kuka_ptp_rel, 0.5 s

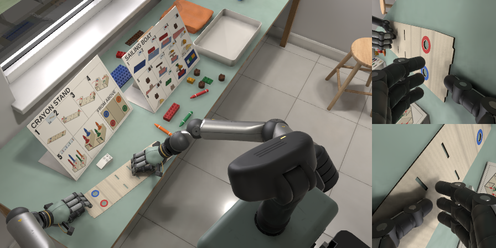R joints 40 38 -58 89 -39 -16 52, 619 -63 24, 43 58 -70, 40 57 72, 4, tips 0 -11 144, 23 11 147, 0 11 147, -23 11 147. L joints 68 31 -95 38 -54 55 14, 633 188 32, -1 -82 -58, 1 58 -82, 24, tips 0 22 145, 23 -20 146, 0 -20 146, -23 -20 146. Torso joints 716. Base. Camera -32 379 1336, 41 -45 -79, -71 -71 3

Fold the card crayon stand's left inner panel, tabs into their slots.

R: GRIP(24.8)
L: PTP_REL {A1 -0.36, A2 0.17, A3 1.51, A4 1.34, A5 -0.24, A6 -1.71, A7 0.41}
L: GRIP(24.7)
